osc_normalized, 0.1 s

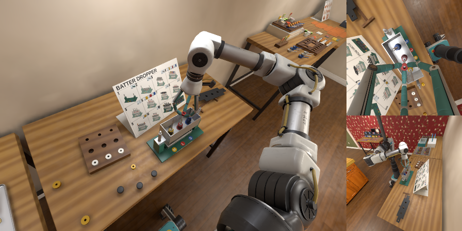R 432 -306 1087, 0 0 -100, -50 87 0, 16, tips 0 -14 199, 13 8 199, -12 7 199. Base. Camera 159 73 1627, 41 -48 -78, -63 -77 13

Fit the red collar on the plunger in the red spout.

[0.001, -0.002, -0.042, 0.000, 0.000, 0.000, 0.99, 0.000, 0.000, 0.000, 0.000, 0.000, 0.000, 0.000, 0.000, 0.000, 0.000, 0.000, 0.000]
